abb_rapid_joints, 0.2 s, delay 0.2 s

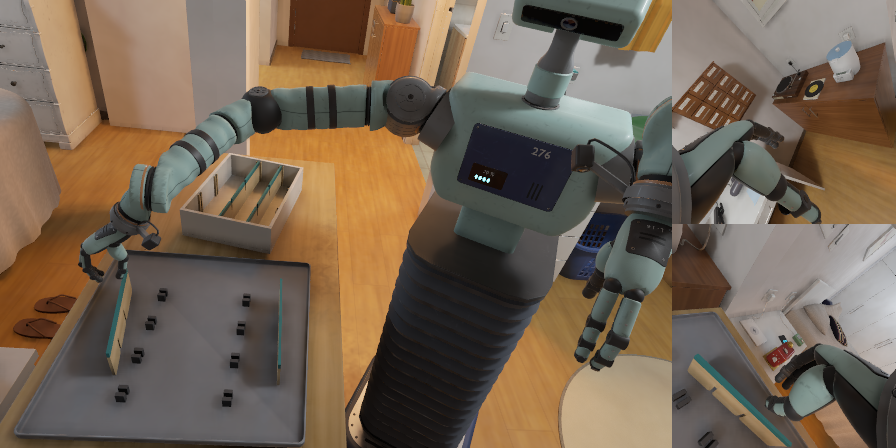R joints 48 75 -53 67 73 -69 83, 538 -588 159, -1 0 -100, 64 -76 -1, 20, tips 13 23 104, 17 55 105, 3 56 105. L joints 110 61 -76 105 112 -98 100, 497 117 443, 0 0 -100, -100 0 0, 81, tips 13 10 103, 18 -89 104, 3 -90 105. Torso joints 329. Base. Camera 892 -13 749, -75 -30 -59, -45 88 12
T_ROB_R: MoveAbsJ [48.2,74.7,-52.8,67.4,73.4,-69.0,83.0], vmax, fine, tool0;
T_ROB_R: g_MoveTo 19.7;
T_ROB_R: Set_thumb [13.0,23.2,104.1];
T_ROB_R: Set_index [17.4,55.3,105.3];
T_ROB_R: Set_middle [3.0,55.9,104.8];
T_ROB_L: MoveAbsJ [109.8,60.9,-75.7,105.0,111.9,-98.3,99.9], vmax, fine, tool0;
T_ROB_L: g_MoveTo 80.6;
T_ROB_L: Set_thumb [12.7,10.3,103.3];
T_ROB_L: Set_index [17.8,-89.1,104.3];
T_ROB_L: Set_middle [3.5,-89.5,105.2];
Set_torso [329.3];
Set_base [0.0,0.0,0.0];

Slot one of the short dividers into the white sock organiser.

T_ROB_R: MoveAbsJ [44.4,68.7,-54.0,61.2,66.4,-60.7,82.7], vmax, fine, tool0;
T_ROB_R: Set_thumb [13.0,22.5,104.1];
